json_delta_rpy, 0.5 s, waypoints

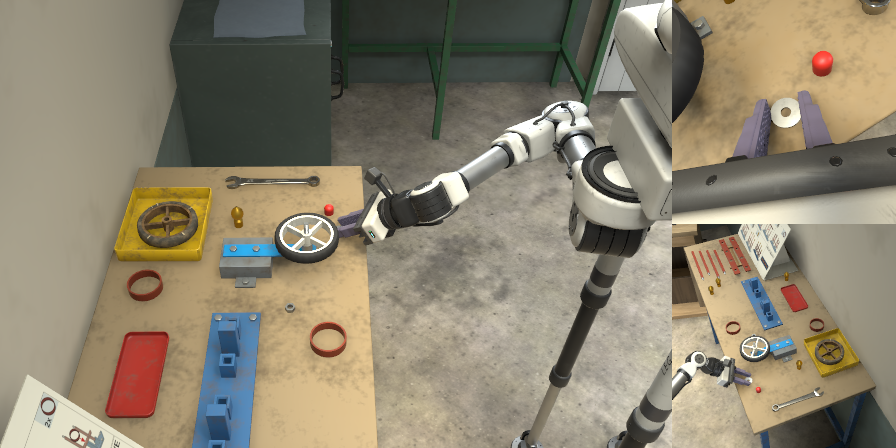R 669 -226 15, 74 -32 -59, -39 -92 0, 29. Base. Camera 698 799 1013, -1 -72 -69, -100 2 0

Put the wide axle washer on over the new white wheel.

{"arm": {"position": {"x": 0.1, "y": 0.8, "z": 23.1}, "rotation": {"roll": 0.0, "pitch": -0.2, "yaw": 0.0}, "grip": 0.00}, "base": {"forward": 0.1, "left": -0.3, "turn_left": 0.0}}
